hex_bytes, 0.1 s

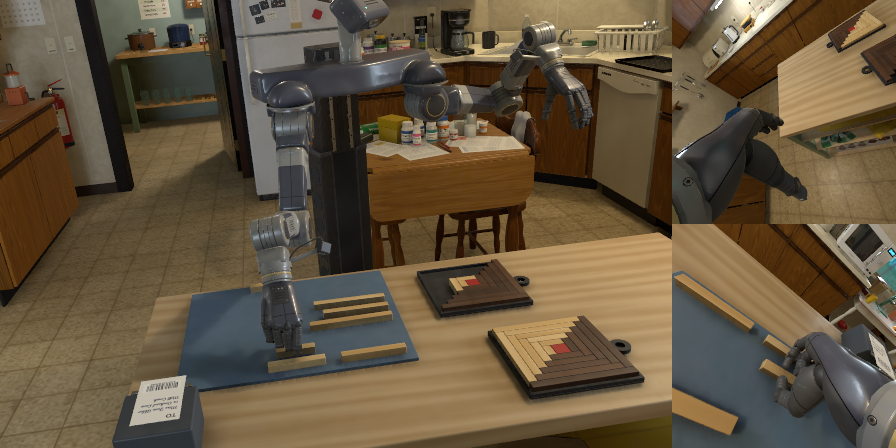R -131 679 1017, 4 100 1, 14 1 -99, 4, tips 18 33 107, 19 59 108, 7 43 68, -10 40 61, -21 39 55. L 567 412 1611, 0 100 0, -42 0 91, 96, tips 15 12 123, 21 -106 124, 4 -106 125, -13 -107 122, -28 -104 102. Base. Camera 696, -3 38 92, 100 8 0

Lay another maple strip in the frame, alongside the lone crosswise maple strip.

8037FF7B6800800800FFF800800800800800800800800800800800800800800800800800800800800800000800800800800800800800800800800800800800800800800800800
